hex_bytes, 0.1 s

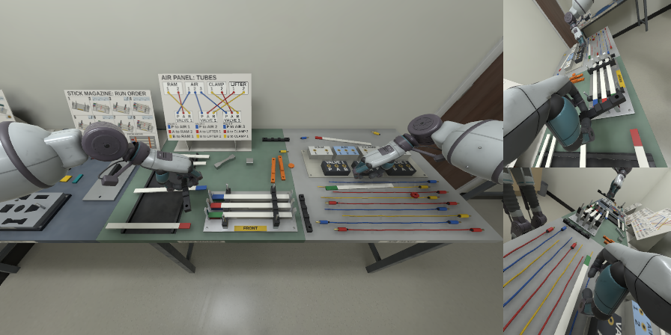R 479 558 446, 0 100 -1, -100 0 -5, 15, tips 24 33 133, 25 84 135, 9 54 93. L -225 472 338, 2 100 1, -94 3 -35, 4, tips 24 -40 133, 27 -74 135, 9 -56 78. Base. Head 0 48. Camera 1437, 0 74 67, 100 0 0

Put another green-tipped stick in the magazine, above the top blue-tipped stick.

7FF7FE805800800800DF48008008008008008008008008008446B38168048098D6FFF800800800800800800800800800800800800800800
